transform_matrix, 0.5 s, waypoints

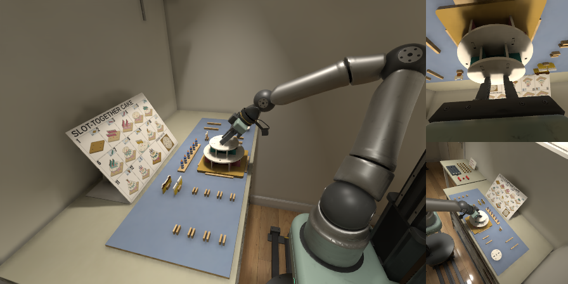R 406 -272 122, 65 -2 -76, 3 100 0, 28. Base. Camera 275 419 518, 22 -84 -50, -97 -23 -3
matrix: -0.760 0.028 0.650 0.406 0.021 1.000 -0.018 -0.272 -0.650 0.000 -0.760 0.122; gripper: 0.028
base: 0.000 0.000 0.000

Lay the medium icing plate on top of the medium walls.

matrix: -0.760 0.028 0.650 0.406 0.021 1.000 -0.018 -0.272 -0.650 0.000 -0.760 0.128; gripper: 0.043
